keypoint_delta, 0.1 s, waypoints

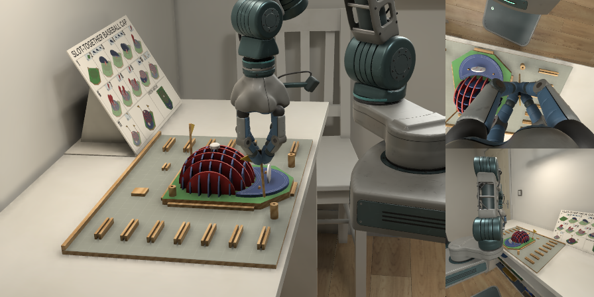R 49 526 1314, 0 100 0, -71 0 -70, 1, tips 0 -9 157, 8 0 157, 0 11 158, -12 0 158. Base. Camera 1426, -2 36 93, 100 5 0

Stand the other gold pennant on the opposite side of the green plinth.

R441496529488501500506501499t500506497i491500495m500488493r514500492
